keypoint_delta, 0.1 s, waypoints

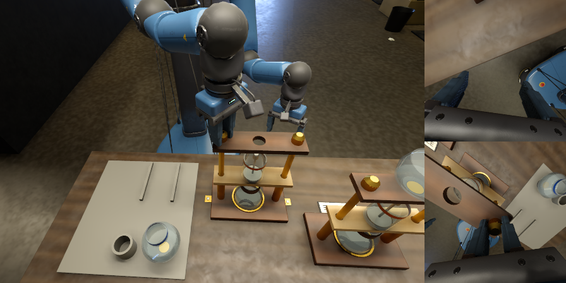R 13 356 347, 0 100 0, -73 0 -69, 25. L 241 569 556, 1 100 -9, -80 6 60, 94. Base. Camera 648, -2 74 68, 100 2 0

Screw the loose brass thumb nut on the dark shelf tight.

R500498500491500493507500508 L500500500 B500501500
